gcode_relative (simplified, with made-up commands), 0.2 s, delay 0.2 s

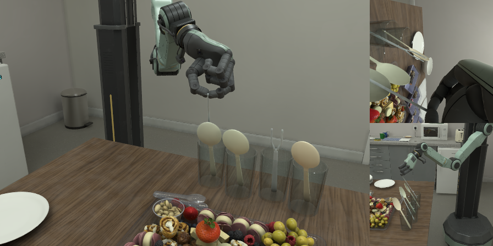R 418 -719 287, 0 -78 -62, 100 0 0, 0, tips 23 47 128, 26 62 130, 8 53 78, -14 50 70. Camera 527 -1406 490, -21 91 -36, 97 23 1

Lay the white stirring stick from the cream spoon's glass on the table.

G91 G1 X0.4 Y-9.8 Z26.4
